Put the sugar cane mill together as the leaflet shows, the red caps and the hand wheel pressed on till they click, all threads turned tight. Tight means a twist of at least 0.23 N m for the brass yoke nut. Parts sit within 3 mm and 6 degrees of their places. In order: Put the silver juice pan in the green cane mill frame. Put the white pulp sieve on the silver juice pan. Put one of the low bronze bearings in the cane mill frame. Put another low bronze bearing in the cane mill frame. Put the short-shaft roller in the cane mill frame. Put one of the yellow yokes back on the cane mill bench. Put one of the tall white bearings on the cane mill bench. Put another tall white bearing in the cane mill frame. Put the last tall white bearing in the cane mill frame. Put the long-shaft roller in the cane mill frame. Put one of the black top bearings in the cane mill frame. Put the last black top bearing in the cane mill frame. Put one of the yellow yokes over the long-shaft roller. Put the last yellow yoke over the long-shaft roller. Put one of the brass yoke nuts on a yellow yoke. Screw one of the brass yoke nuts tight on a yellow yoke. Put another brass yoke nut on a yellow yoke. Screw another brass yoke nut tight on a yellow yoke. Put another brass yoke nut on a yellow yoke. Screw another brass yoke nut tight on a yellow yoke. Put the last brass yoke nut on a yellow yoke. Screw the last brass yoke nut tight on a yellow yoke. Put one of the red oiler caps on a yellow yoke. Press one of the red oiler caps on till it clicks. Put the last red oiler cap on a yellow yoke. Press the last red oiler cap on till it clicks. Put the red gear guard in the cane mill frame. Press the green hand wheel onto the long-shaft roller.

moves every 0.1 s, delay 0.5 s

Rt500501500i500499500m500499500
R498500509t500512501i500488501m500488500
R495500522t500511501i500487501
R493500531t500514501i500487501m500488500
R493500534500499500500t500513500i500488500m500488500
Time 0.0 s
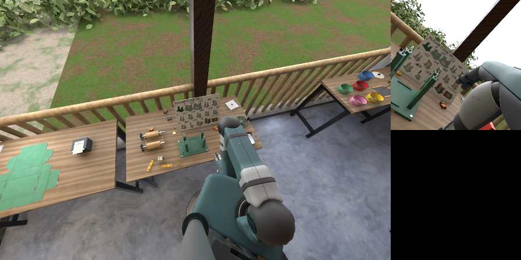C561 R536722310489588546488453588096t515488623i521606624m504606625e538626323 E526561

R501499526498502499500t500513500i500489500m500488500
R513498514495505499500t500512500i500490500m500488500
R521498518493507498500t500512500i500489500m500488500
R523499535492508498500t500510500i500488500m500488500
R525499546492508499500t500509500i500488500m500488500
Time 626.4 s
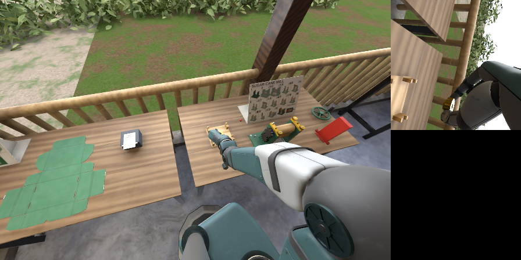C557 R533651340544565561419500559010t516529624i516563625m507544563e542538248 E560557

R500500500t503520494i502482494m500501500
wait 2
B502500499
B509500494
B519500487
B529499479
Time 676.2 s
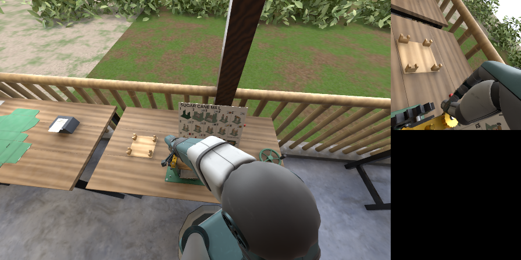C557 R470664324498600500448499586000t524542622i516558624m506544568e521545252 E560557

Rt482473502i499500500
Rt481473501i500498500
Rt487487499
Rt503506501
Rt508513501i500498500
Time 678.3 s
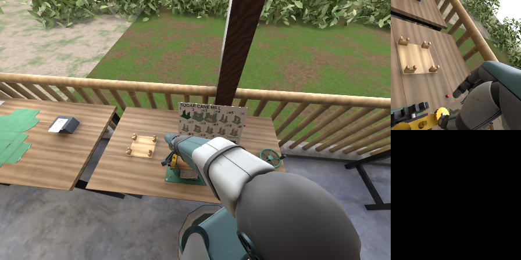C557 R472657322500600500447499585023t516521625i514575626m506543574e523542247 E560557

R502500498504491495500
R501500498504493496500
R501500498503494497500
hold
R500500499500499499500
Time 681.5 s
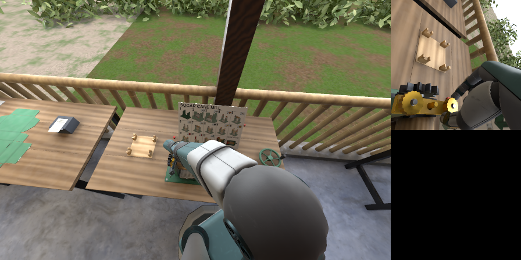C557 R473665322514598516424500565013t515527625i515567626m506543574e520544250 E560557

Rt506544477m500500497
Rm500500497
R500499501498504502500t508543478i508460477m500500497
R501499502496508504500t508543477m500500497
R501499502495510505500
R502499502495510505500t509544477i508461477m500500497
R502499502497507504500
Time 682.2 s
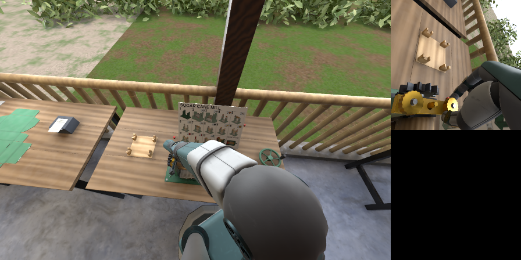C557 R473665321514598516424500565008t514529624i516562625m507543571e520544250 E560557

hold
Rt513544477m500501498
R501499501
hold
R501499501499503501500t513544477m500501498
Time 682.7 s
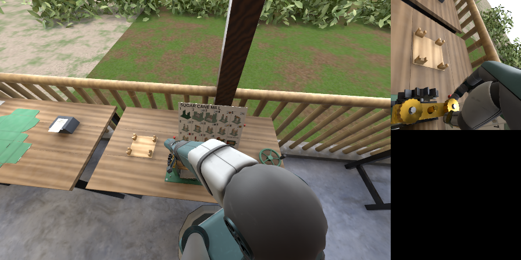C557 R473665321509599508433500574008t511529624i516562625m507544567e521544251 E560557

R502499502497505503500
R502499502497506503500
R502499501497506503500
R502499501498504502500t515544477
R502499501500502501500
hold
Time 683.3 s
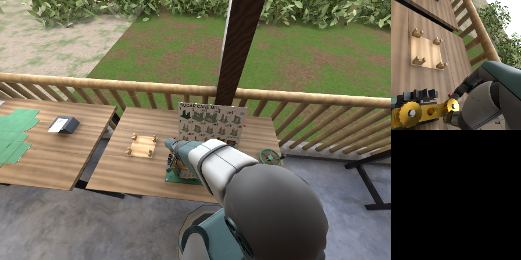C557 R473665321507600506436500577009t510529624i516562625m507545564e521544251 E560557

Rt517544477i508461478
hold
hold
R502499502t518544476i508462478
R503498502
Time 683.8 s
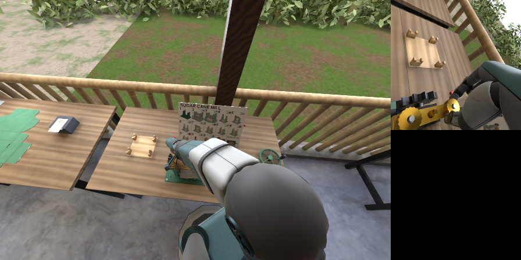C557 R473665321503600503442500581009t509529624i517562625m507545562e521544251 E560557

hold
hold
Rt494525486i508463478
Rt492504500
R509500495i507469481
Rt493504498i507467479
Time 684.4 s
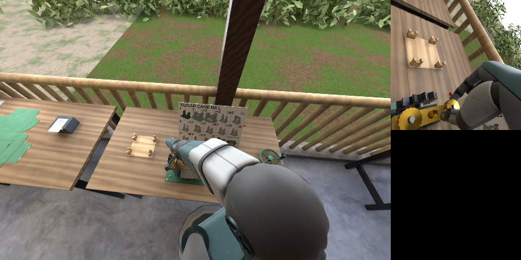C557 R473664321503600503442500581006t522532624i516562625m507545562e521544251 E560557

R502499499500500500500t493505498 B500500500
Rt492505498
Ri507470480
Rt493505497i506472479
R505499496
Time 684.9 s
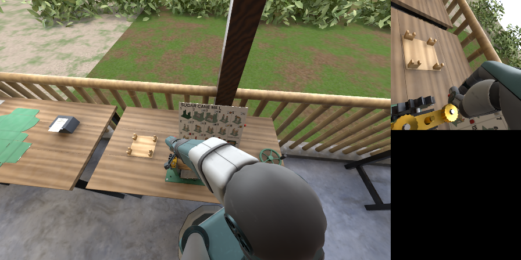C557 R472664323503600504442499582000t527564610i517553623m507545562e522544251 E560557

R502499499500500500500t493504498i505473479
Rt494503499i505475480
R502501497i504477482
Rt494503499i504478482
Rt494502499i503479482
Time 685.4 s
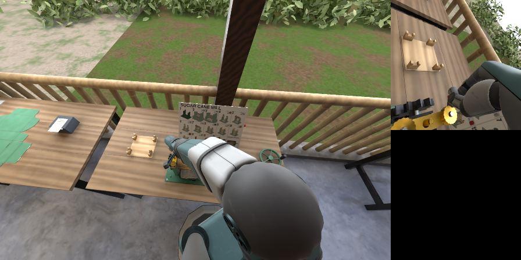C557 R471664323502600504442498582000t528563611i517549621m507545562e521545251 E560557

Rt494502500i503480482
R501499499500500500500t494501501i502480483
Rt494500501i501481483
Ri501483485
Ri500486488
Ri500487490
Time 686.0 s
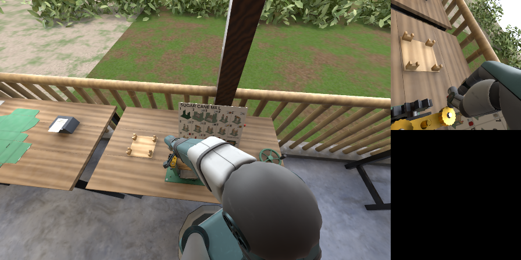C557 R471664324502600504442498582000t529563610i519547618m507545562e521545251 E560557

Ri499488490
hold
Rt495501501
Rt493497504i497491493m500499502
Rt491481511i496507502m500498506
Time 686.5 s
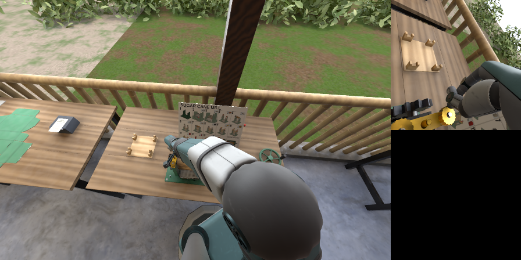C557 R471663324502600504442498582000t531561611i520543613m507545562e521545252 E560557

Rt488462516i494528508m500499507
Rt488461515i492534509m500500506
Rt491464510i494527506m500500503
Rt490472504i496514502m500500502
Rt486475501i498504501m499500504
Rt486484497i499500501
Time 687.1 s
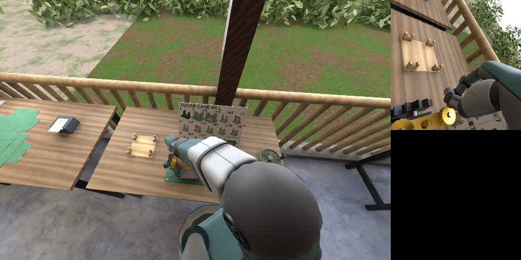C557 R471664324502600504442498582000t532556615i520545614m507544566e521545252 E560557

Rt487495495i500498501
Rt496504498i500497501m500500501
Rt501507500
Rt504508502
Rt503508501
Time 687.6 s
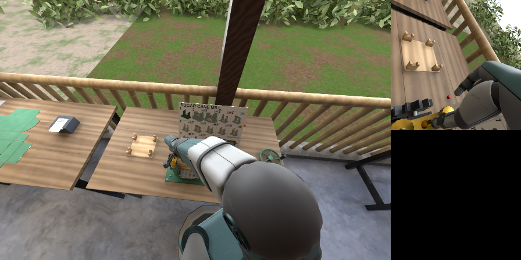C557 R471664324502600504442498582032t519513627i514578623m506544572e520545252 E560557

R499500500t502508500
Rt502509499
Rt502510498
Rt502511498
Rt502511498
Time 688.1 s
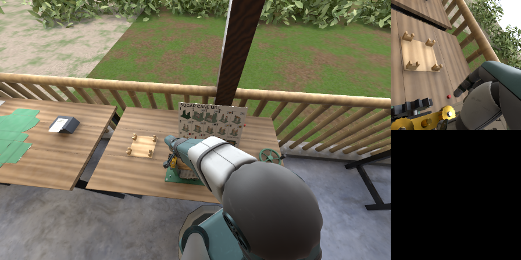C557 R471664324502600504442498582030t514515625i514576624m506544574e521545252 E560557

Rt502512498
Rt502512498
Rt502513498
hold
Rt502514498
hold
Rt503515497
hold
Rt503515497
Rt503515497
Rt503516497
hold
hold
Rt503517497
hold
hold
Rt503517497
Rt503518497
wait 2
Rt503518497
hold
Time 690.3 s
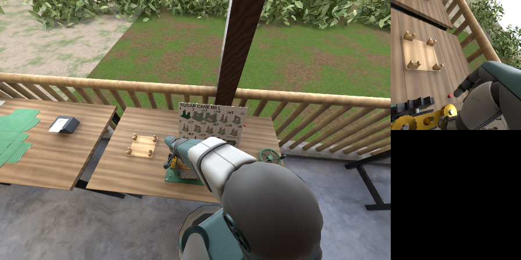C557 R471664324502600504442498581025t515520625i514576624m506544574e520545252 E560557

hold
Rt503518496
Rt503519496
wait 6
Rt503519495
hold
Rt503520495
hold
hold
R501494501499501500500
R506488498499501499500
R506485497
R504485498t501509497
R502489499t498489503
Rt497483504
Rt497484504
hold
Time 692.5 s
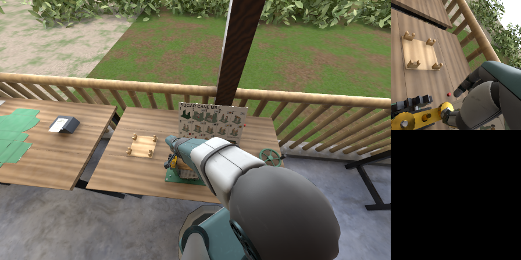C557 R473661322503600503443500582010t518535621i514576624m506544574e522543250 E560557

hold
hold
R499500500t500499500
R498501500
hold
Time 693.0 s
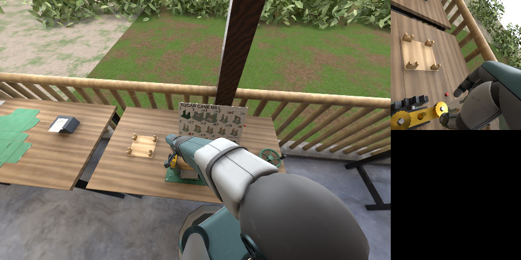C557 R474657322503600503443500582021t515523624i514576624m506544574e524541247 E560557

R499500499
hold
hold
R500500500501497498500
R499500499503494497500
R499501499504491496500
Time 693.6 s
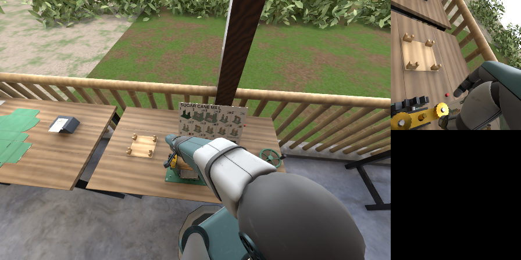C557 R473658322503600503443500582023t515521624i514576624m506544574e524541247 E560557

R500501499505490495500
R500501499505490495500
R499500498504491495500
R499500498504492495500
R499501499503494496500
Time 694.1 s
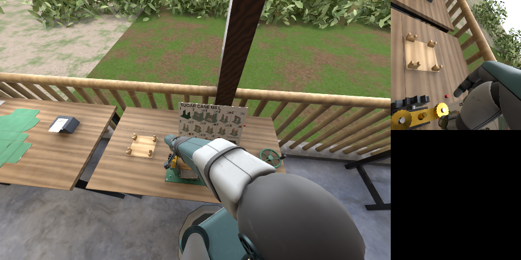C557 R473658322506600506438499578024t515521624i514576624m506544574e524541247 E560557

R500501500502497498500
R500500500
R500499499500500500500
hold
R500501500
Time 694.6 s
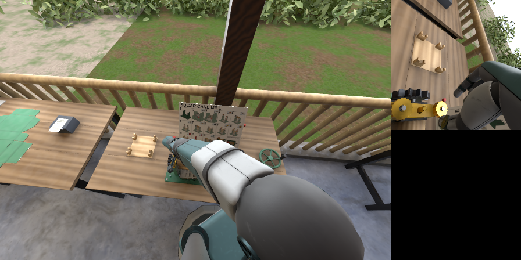C557 R473658322513598515425500567024t515521624i514576624m506544574e523541247 E560557

R500507500
R500513500
R500515500
R500513500
R501508499
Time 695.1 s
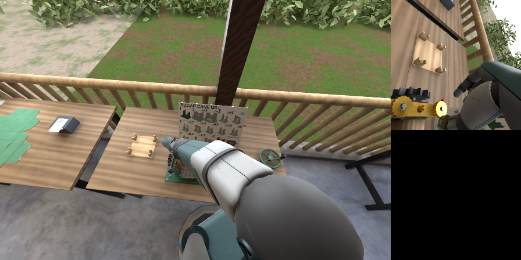C557 R473658322514598517424500565024t515521624i514576624m506544574e523541247 E560557

hold
R500500500
hold
hold
hold
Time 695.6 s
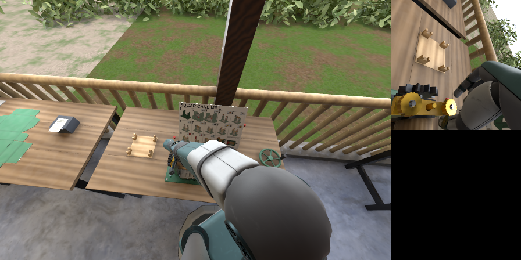C557 R473664322514598516424500565024t515521624i514576624m506544574e521544250 E560557

hold
hold
hold
R501500500
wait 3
Rt500505500
hold
Rt500505500
Rt500504500
Rt500504500
Rt500500499i500503500
Rt501510497i501493499m500500499
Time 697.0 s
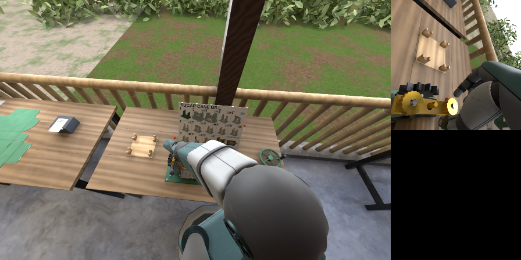C557 R473665322514598517424500565023t515521624i514576624m506544574e521544250 E560557

Rt503525491i503477494m500500497
Rt504539483i505463486
Rt505540480i505468485m500500497
R498499502t506540479i500470485m500500497
Rt508540479i492478490m500500497
Rt511539479i495476489m500500497
Rm500500497
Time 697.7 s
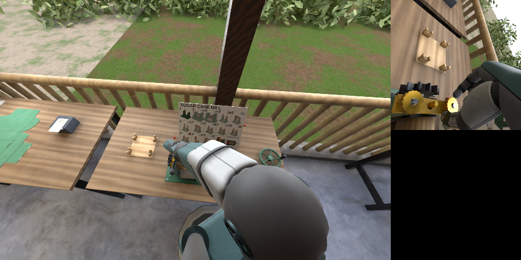C557 R473665321514598516424500565012t515529623i515569623m506543572e521544250 E560557

R500498507499503502500t509539479i498474487m500500497
R501498508497507504500t505537480m500500497
R502498508496510505500
R502498509496511506500i499474487m500501498
R502498508497509505500
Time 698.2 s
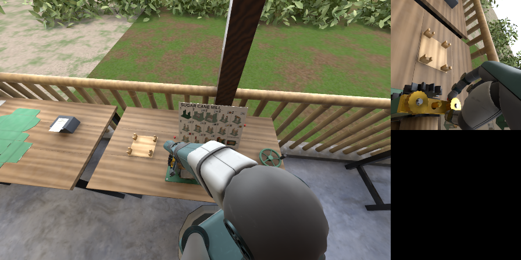C557 R473665321514598516424500565004t511533623i522560621m506544568e521544251 E560557

hold
hold
R501501502500500500500
hold
hold
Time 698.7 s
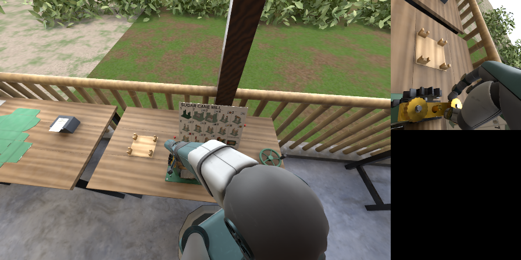C557 R473665321510599509432500574002t512534623i521559622m506544564e521544251 E560557

hold
R501500501500500500500
hold
hold
hold
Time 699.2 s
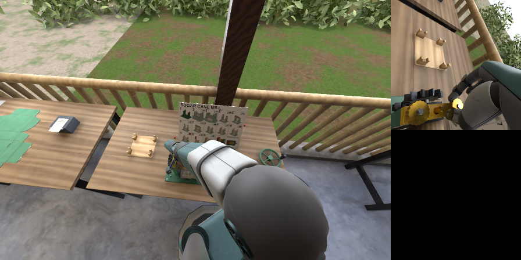C557 R473665320509599507434501575002t510535622i520559622m506545563e521544251 E560557

R501500501500500500500
hold
Rt512538480i502474486
hold
R500499503
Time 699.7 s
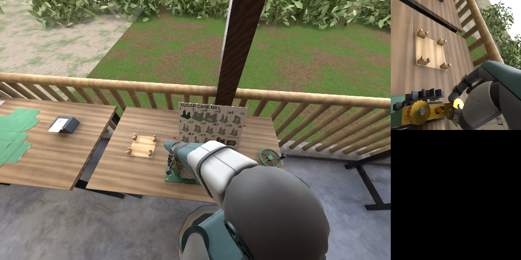C557 R473665319509599506434501575001t509536622i520558622m506545563e521544250 E560557

hold
hold
hold
Rt511527487i501483491m500500502
Rt509503499i499502501m500499507
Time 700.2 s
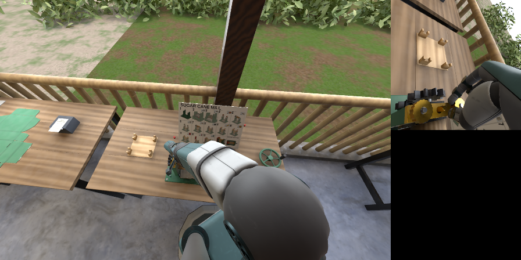C557 R473666319509599506433502574000t508538622i519554621m506545563e521544250 E560557

Rt508484503i497517504m500499509
Rt507479503i495527507m500500506
Rt507480502i495530506m500500505
Rt504485500i495524502
Ri498505500m500500502
Rt499501500i500496500m500500501
Rt498505500i501493500
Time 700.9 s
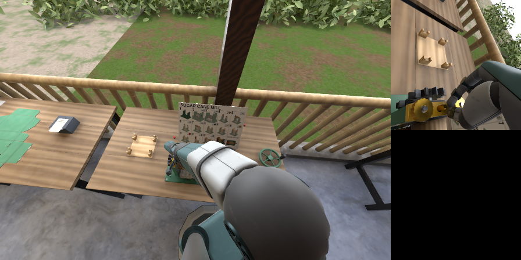C557 R473666318509599506433502575000t511536623i519550620m506543569e520544250 E560557

Ri501495500
hold
R500499500
R501498505503498499500
R502497509505494497500
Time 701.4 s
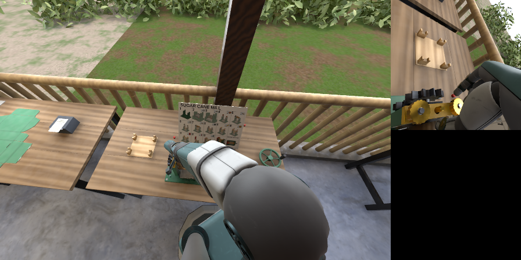C557 R472665319509599506434501575031t517515624i514578626m506544574e521544250 E560557

R501498506505491495500
R500499501505491495500
R500500499504494497500
hold
R500500500500500500500
